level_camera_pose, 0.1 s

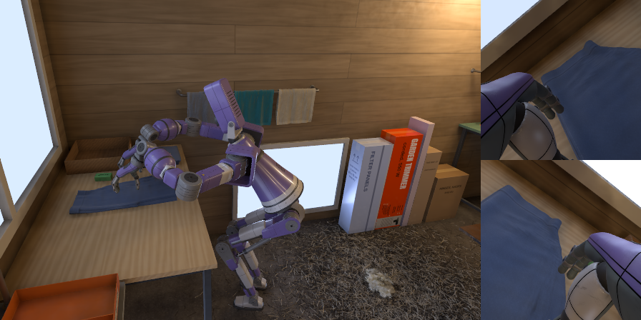R -541 738 1513, 0 100 0, -98 0 -20, 70, tips 15 4 124, 21 89 125, 4 89 125, -12 90 121. L -505 739 1331, 0 100 0, 98 0 19, 70, tips 15 -4 125, 21 -90 126, 4 -89 126, -12 -89 122. Base. Camera 837, 1 40 92, 100 -2 0
R365685628500600500402500480070t500500500i500500500m500500500r500500500 L374685583500600500598500519070t500500500i500500500m500500500r500500500 B500500500

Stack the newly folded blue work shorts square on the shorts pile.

Ri500501500m500499500 B496475517
